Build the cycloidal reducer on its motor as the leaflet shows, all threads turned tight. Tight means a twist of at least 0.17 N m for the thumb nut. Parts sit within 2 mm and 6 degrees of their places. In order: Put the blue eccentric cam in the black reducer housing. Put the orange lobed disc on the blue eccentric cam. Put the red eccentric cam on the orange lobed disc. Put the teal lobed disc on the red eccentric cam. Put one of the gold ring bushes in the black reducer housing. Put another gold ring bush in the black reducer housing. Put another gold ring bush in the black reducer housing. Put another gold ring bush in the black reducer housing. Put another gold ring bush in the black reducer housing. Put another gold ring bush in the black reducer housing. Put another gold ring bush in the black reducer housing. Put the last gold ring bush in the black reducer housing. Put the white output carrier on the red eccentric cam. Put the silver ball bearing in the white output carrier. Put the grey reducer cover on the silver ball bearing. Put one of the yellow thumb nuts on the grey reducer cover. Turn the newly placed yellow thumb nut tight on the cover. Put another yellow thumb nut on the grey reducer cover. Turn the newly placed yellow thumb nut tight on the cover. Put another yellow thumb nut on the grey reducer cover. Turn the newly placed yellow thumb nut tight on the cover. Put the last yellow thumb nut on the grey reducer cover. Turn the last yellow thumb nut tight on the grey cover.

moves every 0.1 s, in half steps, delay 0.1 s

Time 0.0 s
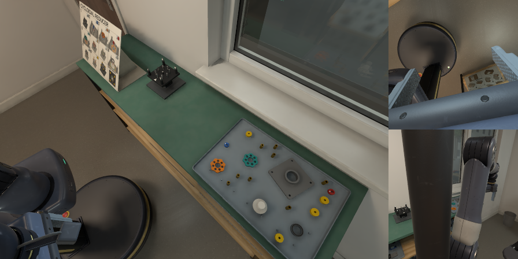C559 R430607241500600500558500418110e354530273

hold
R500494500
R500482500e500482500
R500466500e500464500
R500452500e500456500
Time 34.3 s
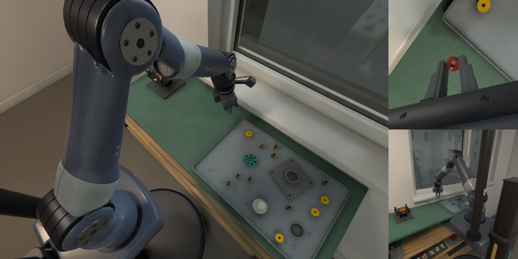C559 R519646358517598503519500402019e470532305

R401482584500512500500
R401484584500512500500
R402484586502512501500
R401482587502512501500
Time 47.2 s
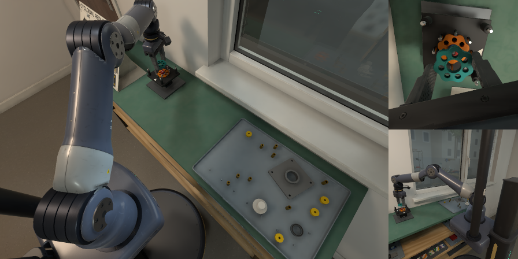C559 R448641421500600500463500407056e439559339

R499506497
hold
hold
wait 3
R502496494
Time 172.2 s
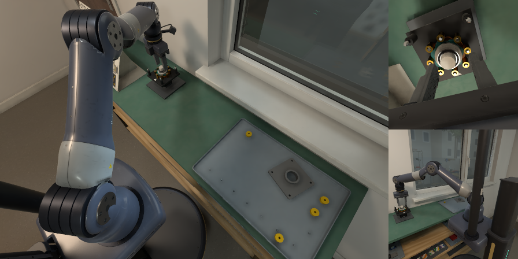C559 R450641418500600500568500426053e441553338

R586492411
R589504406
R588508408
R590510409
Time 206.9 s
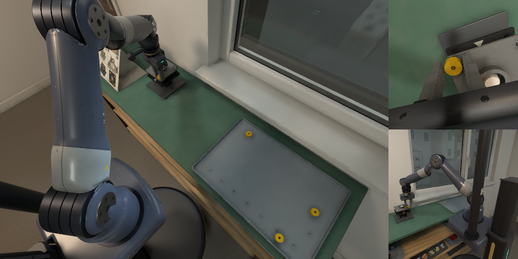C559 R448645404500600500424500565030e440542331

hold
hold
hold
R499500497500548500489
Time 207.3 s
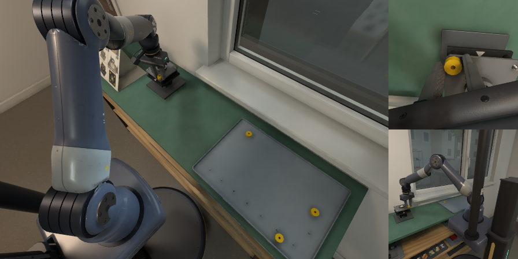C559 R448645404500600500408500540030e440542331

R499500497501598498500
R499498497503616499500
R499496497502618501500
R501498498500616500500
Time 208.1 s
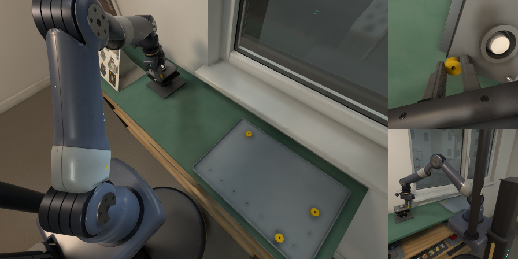C559 R448645404500600500529500596023e440542331

R501498496501618498500
R501498496500616500500
R501498496500616500500
R501498496500618500500
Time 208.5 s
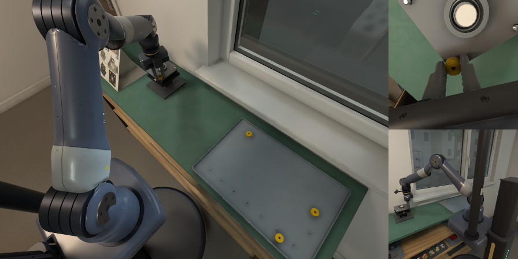C559 R448645404500600500592500539023e440542331

R501498496500616500500
R501498496500618500500
R501498496500616500500
R499498497501618498500
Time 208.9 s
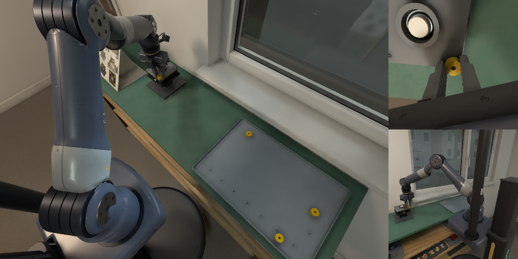C559 R448645404500600500589500454023e440542331

R499498497501616498500
R498498496500616500500
R498498496502616501500
R498498496502618501500
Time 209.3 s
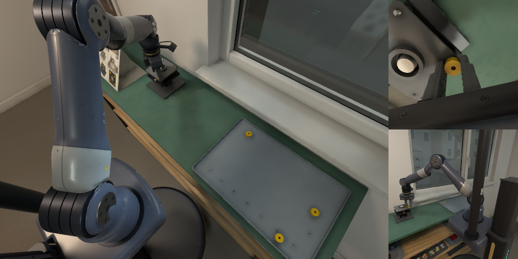C559 R448645404500600500521500402023e440542331

R499498497500616500500
R499498497500616500500
R499498497501618498500
R498498499501618498500
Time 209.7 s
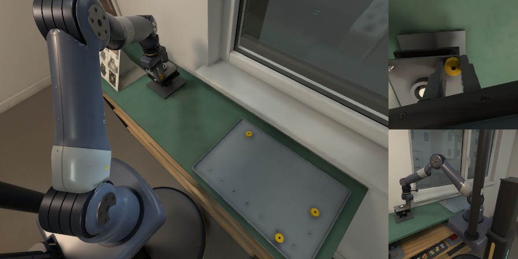C559 R448645404500600500438500421023e440542331

R498498499501608498510
R498498499503566499507
R499498497502514501500
R502498497500454500500
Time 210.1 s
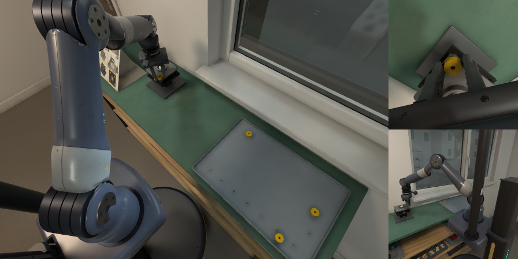C559 R448645404500600500402500482029e440542331

R501498498500406500500
R499498497500386500500
R499498497500384500500
R501498498500384500500
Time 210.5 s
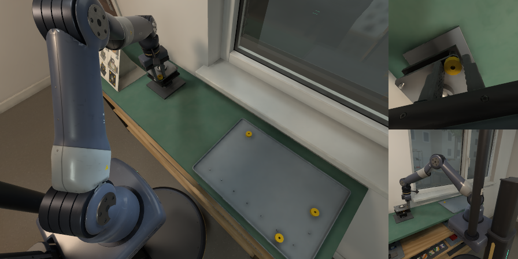C559 R448645404500600500426500432030e440542331

R501498498500382500500
R501498498500382500500
R499498497500384500500
R499498497500386500500
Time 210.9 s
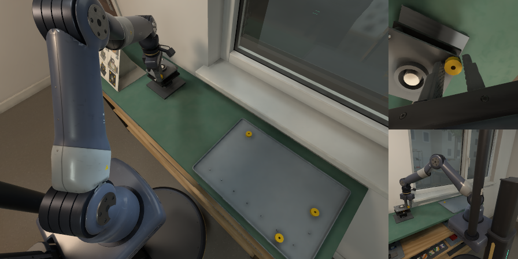C559 R448645404500600500506500400030e440542331

R499498497500384500500
R499498497500384500500
R499498497500382500500
R501498498500384500500
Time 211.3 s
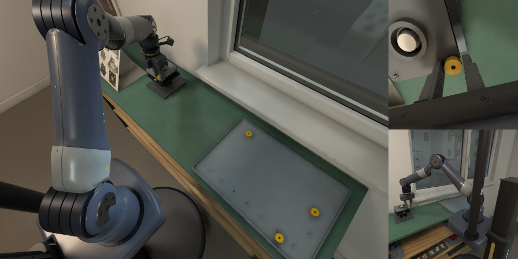C559 R448645404500600500580500440030e440542331

R501498498500384500500
R499498497500382500500
R499498497500384500500
R499498497500384500500
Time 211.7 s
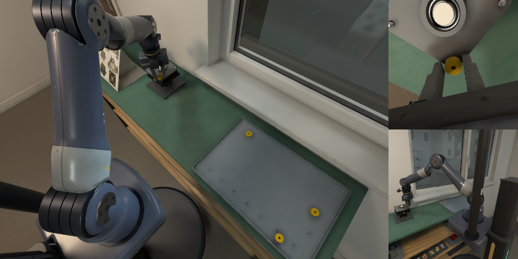C559 R448645404500600500597500524030e440542331

R501498498500386500500
R501498498500384500500
R499500497500384500500
R499500497500384500500
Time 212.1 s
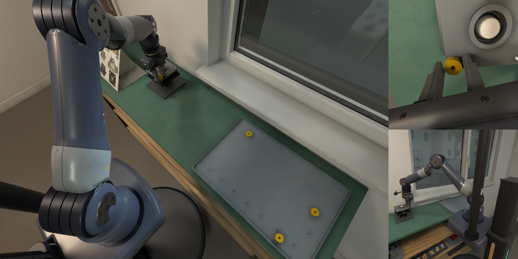C559 R448645404500600500544500590030e440542331

R499498497501384498500
R501498496501384498500
R501498496500384500500
R501498498500384500500
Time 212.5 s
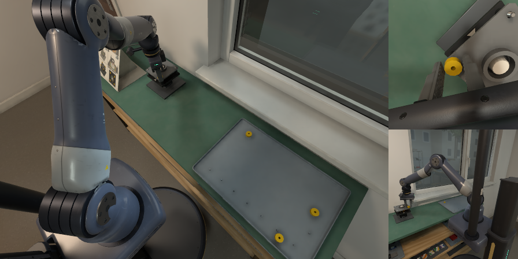C559 R448646404500600500459500591030e440542331

R501498498500392500500
R499498497500432500500
hold
hold
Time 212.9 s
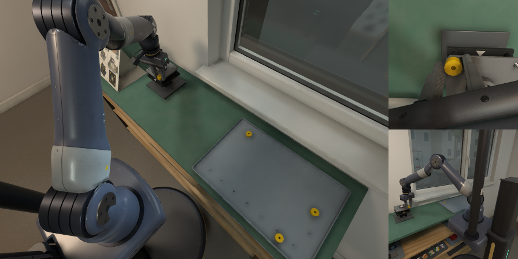C559 R448646404500600500409500541030e440542331

hold
R501498498500548500489
R499498497500598500500
R499498497500616500500
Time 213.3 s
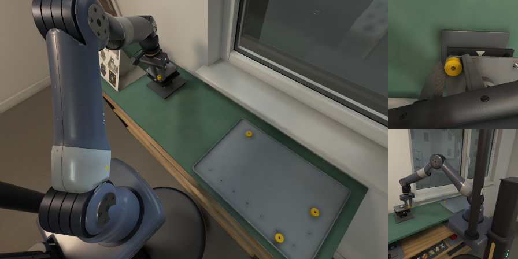C559 R448645404500600500415500552029e440542331

R499498497500616500500
R499498497500616500500
R499498497500618500494
R499498497501618498500
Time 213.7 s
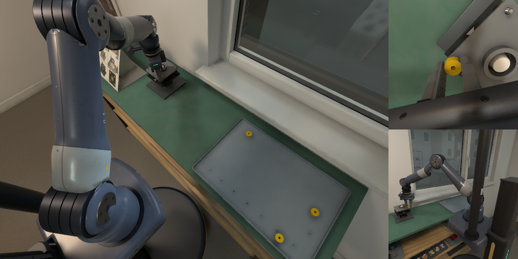C559 R448645404500600500485500599024e440542331

R499498497501616498500
R499498497502616501500
R499498497502618501500
R499498497500616500500
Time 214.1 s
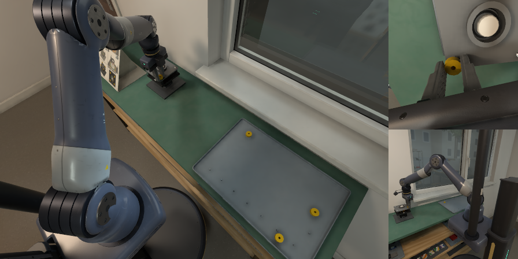C559 R448646404500600500567500574023e440542331

R499498497500616500500
R499498497500616500500
R499498497500618500500
R499498497500618500500
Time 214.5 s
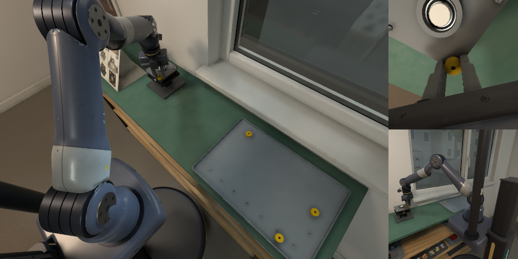C559 R448646404500600500600500496023e440542331

R499498497501616498500
R499498497501616498500
R499498497500616500500
R499498497502618501500
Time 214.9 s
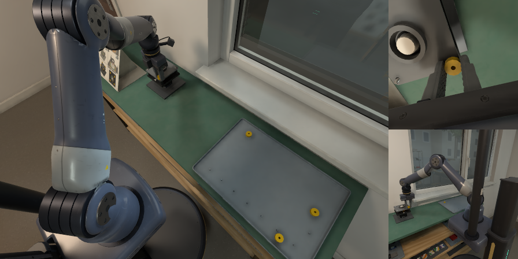C559 R448646404500600500561500421023e440542331

R499498497502616501500
R499498497500616500500
R499498497500616500500
R499498497500616500500
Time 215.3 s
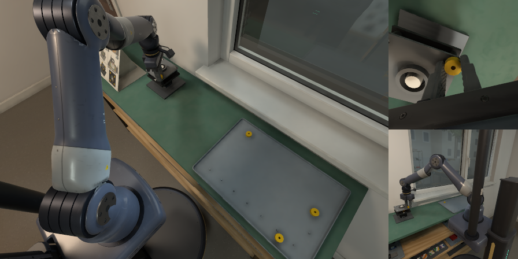C559 R448646404500600500477500403023e440542331

R499498497501618498500
R499498497501618498500
R499498497503608499510
R499498497502566501506
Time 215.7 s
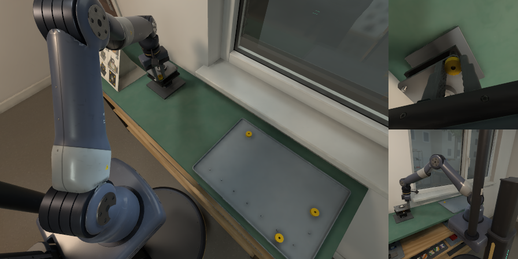C559 R448646404500600500410500456023e440542331

R499498497500514500500
R501498498500456500500
R499498497500410500500
R501498496500390500500
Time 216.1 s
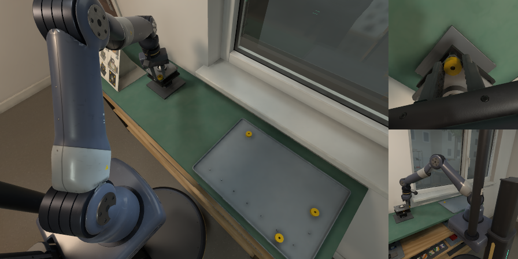C559 R448646404500600500405500470029e440542331

R499498497500388500500
R501498498500388500500
R501498498500388500500
R501498498500388500500
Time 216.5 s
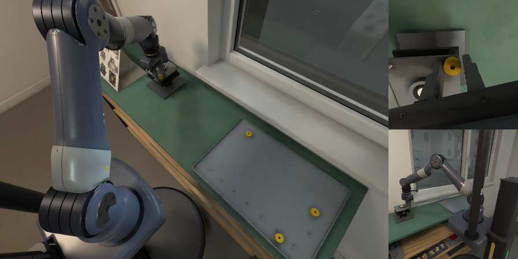C559 R448646404500600500458500409029e440542331

R499498497500388500500
R499498497500388500500
R499498497500388500500
R501498498500388500500
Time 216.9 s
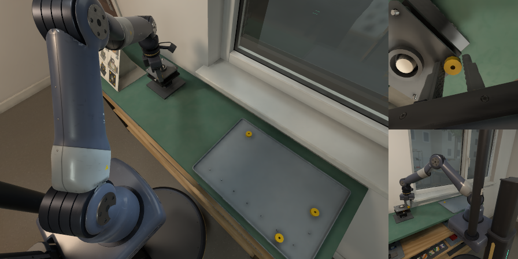C559 R448646404500600500540500408029e440542331

R501498498500388500500
R501498498500390500500
R499498497500388500500
R499498497500388500500
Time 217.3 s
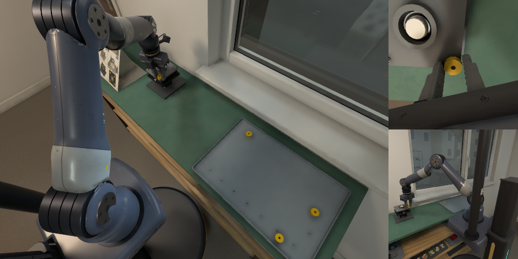C559 R448646404500600500595500469029e440542331

R499498497500388500500
R499498497498388499500
R499498497498390499500
R499498497500388500500
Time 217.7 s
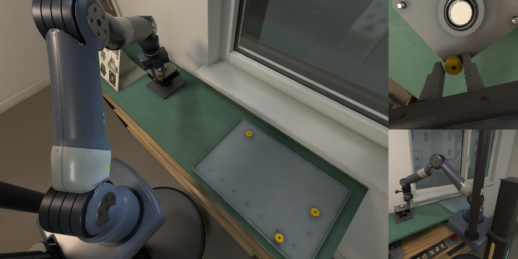C559 R448646404500600500587500550029e440542331

R501498498500388500500
R501498498500388500500
R499498497500388500500
R501498496500388500500
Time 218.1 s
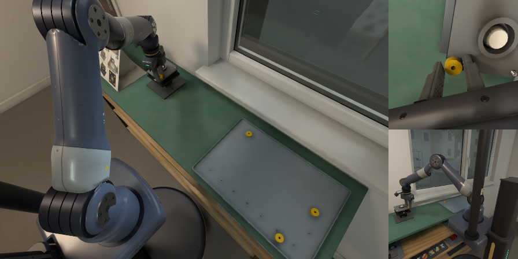C559 R448646404500600500521500598029e440542331

R499498497500390500500
R501498498500390500500
R501498498500404500487
R499498497500482500500
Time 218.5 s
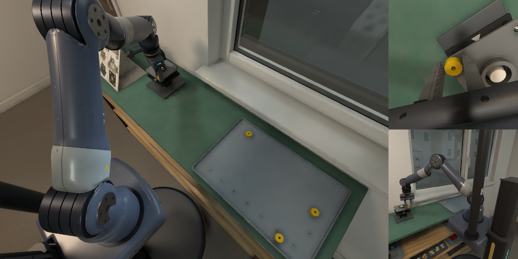C559 R448646404500600500441500581029e440542331

R499498497500566500500
R499498497500606500500
R499498497500612500500
R499498497500614500500
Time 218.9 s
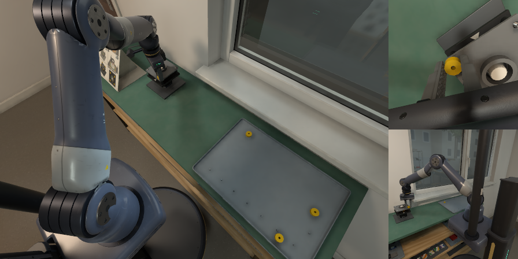C559 R448646404500600500464500593024e440542331

R499498497500614500490
R499498497501612498500
R499498497501614498500
R499498497502614501500
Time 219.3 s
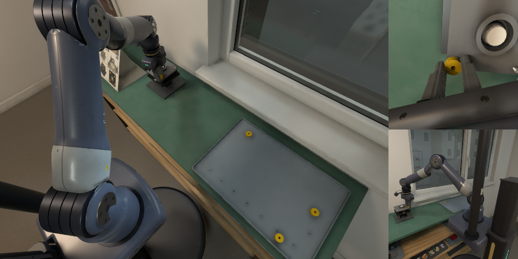C559 R448646404500600500547500588024e440542331

R499498497502614501500
R499498497501614498500
R499498497501614498500
R499498497500612500500
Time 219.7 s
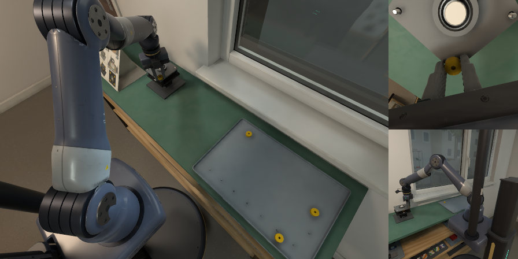C559 R448646404500600500598500522024e440542331

R499498497500614500500
R499498497501614498500
R499498497501606498500
R499498497500566500500
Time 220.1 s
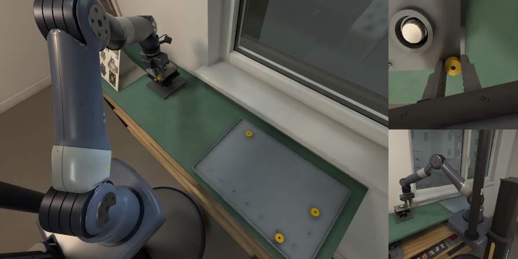C559 R448646404500600500581500441024e440542332

R499498497500524500500
hold
hold
R499498497500534500500
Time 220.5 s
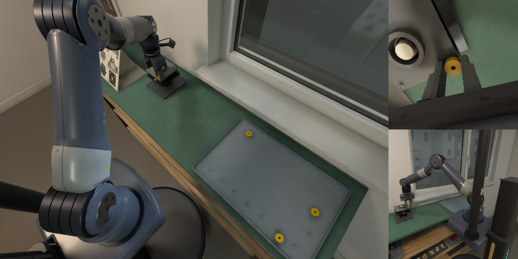C559 R448646404500600500560500420024e440542331

R499498497500568500500
R499498497500580500500
R499498497500582500500
R499498497501582498500
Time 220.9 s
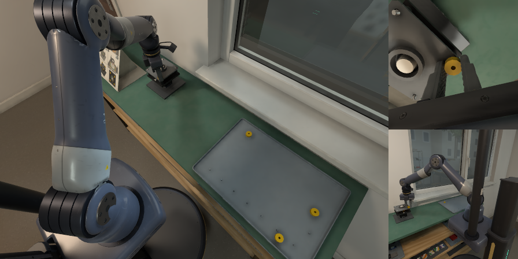C559 R448646404500600500524500403024e440543332

R499498497501576498500
R499498497502548501500
R499498497502518501500
hold
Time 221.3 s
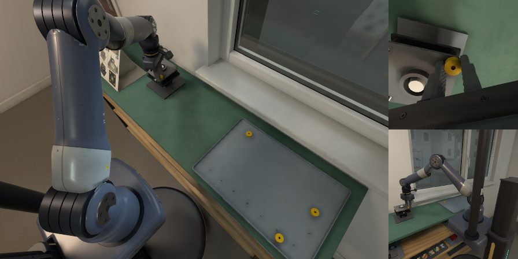C559 R448646404500600500474500404024e440542331

hold
R499498497500530500500
R499498497500560500500
R499498497500570500500
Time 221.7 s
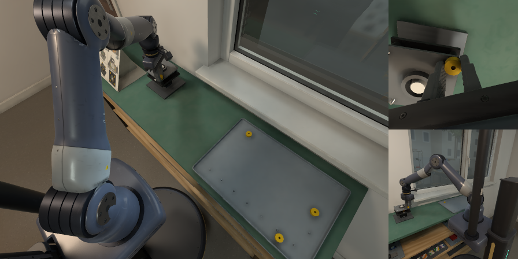C559 R448646404500600500464500407024e440542331

R501498496500564500500
R501498496501540498500
R501498496500516500504
hold
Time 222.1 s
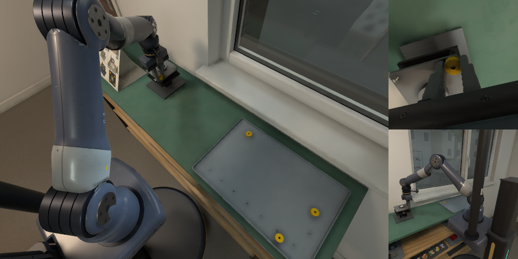C559 R448646404500600500429500430022e440542331

hold
R501498496500500500500
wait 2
R501498496500500500510
R501498496500500500507
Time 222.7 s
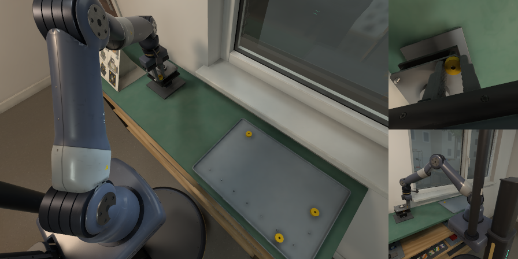C559 R448646404500600500428500431023e440542331

hold
hold
R501498498500476500500
R501498498500436500500
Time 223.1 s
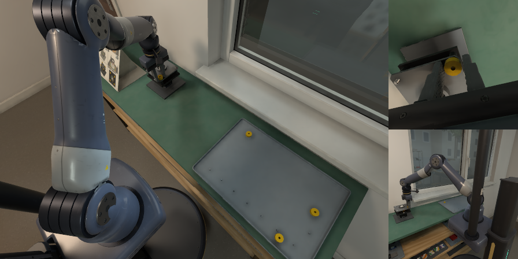C559 R448646403500600500429500429029e440542331

R499498497500406500500
R499498497500396500500
R499498497500396500500
R501498498500396500500
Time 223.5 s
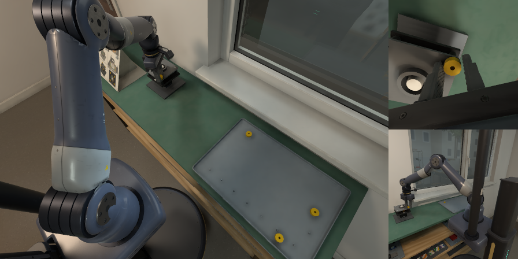C559 R448646403500600500490500400029e440542331

R501498498500420500487
R501498498500462500500
hold
hold
